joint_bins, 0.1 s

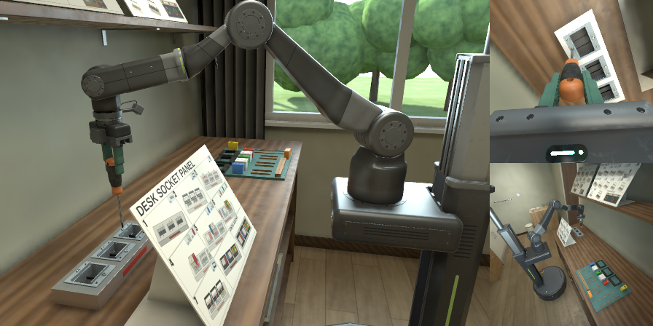R joints -20 61 41 0 78 -47, 737 170 225, 0 0 -100, -92 40 0, 31. Torso joints 520. Base. Camera 216 979 541, 20 -93 -32, -98 -21 0

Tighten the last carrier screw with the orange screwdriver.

128 128 128 128 128 83 50 128 128 128 128
